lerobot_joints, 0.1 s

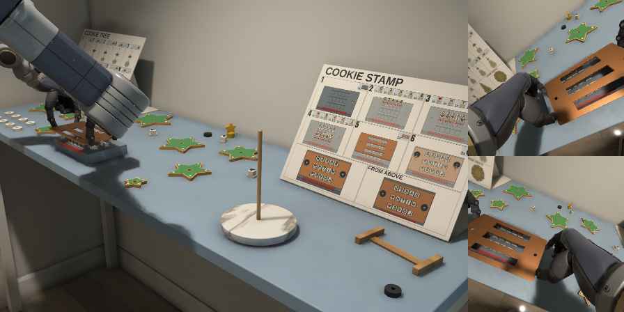R joints 19 45 -94 91 10 -63 90, 458 80 75, -1 33 -94, 100 1 0, 32, tips 15 14 124, 15 80 125, 6 43 74, -10 40 66, -22 39 60. L joints 84 61 -113 103 36 -44 42, 455 285 76, -1 -9 -100, -100 -1 1, 32, tips 15 -14 124, 15 -79 125, 6 -44 74, -10 -40 66, -22 -39 60. Torso joints 699. Base. Camera -149 -1033 473, 65 68 -34, 72 -69 0
{"right_j1.pos": 19.2, "right_j2.pos": 44.7, "right_j3.pos": -94.4, "right_j4.pos": 90.6, "right_j5.pos": 9.9, "right_j6.pos": -62.6, "right_j7.pos": 89.9, "right_grip.pos": 33, "right_thumb_x.pos": 14.9, "right_thumb_y.pos": 14.5, "right_thumb_z.pos": 124.3, "right_index_x.pos": 15.1, "right_index_y.pos": 79.8, "right_index_z.pos": 125.3, "right_middle_x.pos": 6.4, "right_middle_y.pos": 43.2, "right_middle_z.pos": 73.7, "right_ring_x.pos": -9.7, "right_ring_y.pos": 40.1, "right_ring_z.pos": 65.8, "right_little_x.pos": -21.6, "right_little_y.pos": 39.0, "right_little_z.pos": 59.7, "left_j1.pos": 84.1, "left_j2.pos": 60.6, "left_j3.pos": -113.1, "left_j4.pos": 103.3, "left_j5.pos": 35.6, "left_j6.pos": -44.2, "left_j7.pos": 41.8, "left_grip.pos": 34, "left_thumb_x.pos": 15.2, "left_thumb_y.pos": -14.2, "left_thumb_z.pos": 124.3, "left_index_x.pos": 15.1, "left_index_y.pos": -79.3, "left_index_z.pos": 125.3, "left_middle_x.pos": 6.1, "left_middle_y.pos": -43.9, "left_middle_z.pos": 74.0, "left_ring_x.pos": -9.7, "left_ring_y.pos": -40.1, "left_ring_z.pos": 65.7, "left_little_x.pos": -21.5, "left_little_y.pos": -38.9, "left_little_z.pos": 59.7, "t1.pos": 698.6, "forward.pos": 0.0, "left.pos": 0.0, "turn_left.pos": 0.0}

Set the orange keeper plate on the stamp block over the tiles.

{"right_j1.pos": 19.2, "right_j2.pos": 44.2, "right_j3.pos": -94.5, "right_j4.pos": 91.4, "right_j5.pos": 9.1, "right_j6.pos": -63.0, "right_j7.pos": 90.7, "right_grip.pos": 32, "right_thumb_x.pos": 26.0, "right_thumb_y.pos": 15.6, "right_thumb_z.pos": 124.8, "right_index_x.pos": 15.7, "right_index_y.pos": 79.1, "right_index_z.pos": 125.2, "right_middle_x.pos": 6.2, "right_middle_y.pos": 43.3, "right_middle_z.pos": 73.5, "right_ring_x.pos": -9.7, "right_ring_y.pos": 40.2, "right_ring_z.pos": 65.9, "right_little_x.pos": -21.4, "right_little_y.pos": 39.0, "right_little_z.pos": 59.7, "left_j1.pos": 84.5, "left_j2.pos": 60.1, "left_j3.pos": -113.4, "left_j4.pos": 104.6, "left_j5.pos": 34.7, "left_j6.pos": -44.7, "left_j7.pos": 42.7, "left_grip.pos": 33, "left_thumb_x.pos": 24.9, "left_thumb_y.pos": -14.4, "left_thumb_z.pos": 124.3, "left_index_x.pos": 16.1, "left_index_y.pos": -77.6, "left_index_z.pos": 125.4, "left_middle_x.pos": 6.0, "left_middle_y.pos": -44.0, "left_middle_z.pos": 74.0, "left_ring_x.pos": -9.8, "left_ring_y.pos": -40.1, "left_ring_z.pos": 65.3, "left_little_x.pos": -21.3, "left_little_y.pos": -38.8, "left_little_z.pos": 59.8, "t1.pos": 698.6, "forward.pos": 29.4, "left.pos": 14.4, "turn_left.pos": 0.0}
